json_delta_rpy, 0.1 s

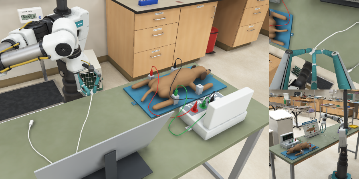R 415 -247 156, 4 24 -97, -59 -78 -22, 6, tips 0 -15 199, 2 5 197, -7 4 198. Base. Camera 987 -772 728, -45 67 -59, 82 57 3

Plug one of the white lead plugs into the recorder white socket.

{"arm": {"position": {"x": 18.6, "y": 18.8, "z": 5.7}, "rotation": {"roll": -1.5, "pitch": -3.6, "yaw": 1.2}, "grip": 0.11, "thumb": {"thumb_x": 0.0, "thumb_y": -0.9, "thumb_z": 1.4}, "index": {"index_x": 0.9, "index_y": 0.0, "index_z": 0.9}, "middle": {"middle_x": 0.0, "middle_y": 0.0, "middle_z": 1.0}}}
